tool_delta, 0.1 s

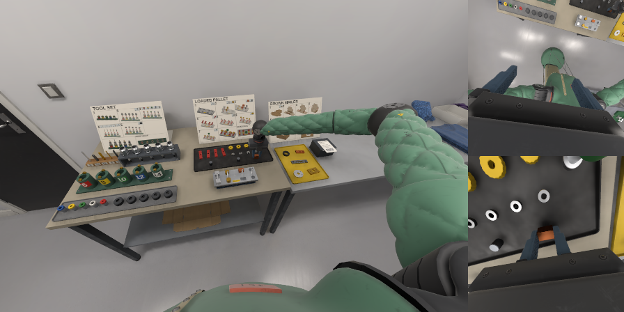R 143 705 701, 0 100 0, 100 0 10, 29. L -320 -130 225, 0 100 0, 98 0 17, 110. Base. Head -10 45. Camera 739, 0 71 70, 100 0 0

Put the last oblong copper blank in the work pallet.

R489493467500500500490 L500500500 B500500500
